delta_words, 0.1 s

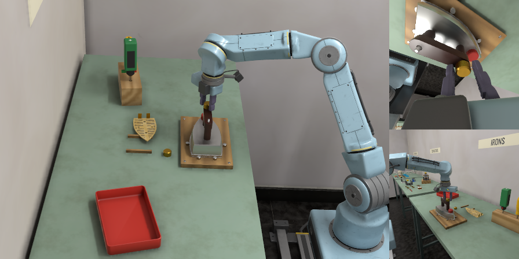R 113 1024 1643, 1 100 0, -65 0 76, 31. Base. Camera 1165, 3 56 83, 100 -6 0

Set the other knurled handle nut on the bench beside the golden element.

R left 5 near 3 cw 26
